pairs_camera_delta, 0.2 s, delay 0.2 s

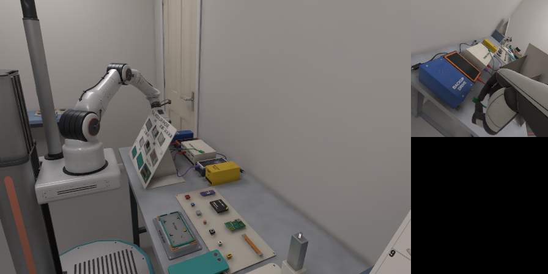R -263 0 1573, -3 95 32, 53 29 -80, 0, tips 25 53 155, 26 81 156, 9 64 89, -15 61 79, -31 60 72. Base. Camera 590, 4 -94 -33

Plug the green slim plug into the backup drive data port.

position x=+4 y=+18 z=+8 rotation rx=-0.9 ry=+6.9 rz=+1.5 thumb thumb_x=+1 thumb_y=+11 thumb_z=-5 index index_x=+2 index_y=-11 index_z=-6 middle middle_x=+0 middle_y=+0 middle_z=+0 ring ring_x=+0 ring_y=+0 ring_z=+0 little little_x=+1 little_y=-1 little_z=+0
